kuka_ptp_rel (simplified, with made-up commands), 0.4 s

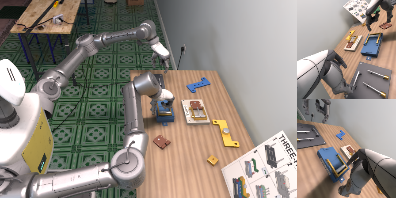R joints 98 15 -67 89 64 -82 68, 617 224 94, -1 -2 -100, 89 46 -2, 49, tips 11 7 134, 16 97 135, 7 47 80, -11 43 71. L joints 52 87 -26 90 103 -76 -13, 630 522 113, 0 0 -100, -85 53 0, 37, tips 13 -14 134, 16 -87 136, 7 -47 80, -11 -43 72. Torso joints 466. Base. Camera 473 -526 870, 8 72 -69, 100 -4 7

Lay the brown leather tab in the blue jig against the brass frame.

R: PTP_REL {A1 -6.14, A2 8.11, A3 5.76, A4 3.74, A5 11.53, A6 11.32, A7 -35.05}
R: GRIP(25.9)
R: SET_thumb({thumb_x 2.7, thumb_y 13.3, thumb_z -9.5})
R: SET_index({index_x 0.6, index_y -13.7, index_z -10.8})
L: PTP_REL {A1 -0.08, A2 0.03, A3 0.03, A4 -0.05, A5 0.05, A6 0.05, A7 -0.09}
L: GRIP(37.2)
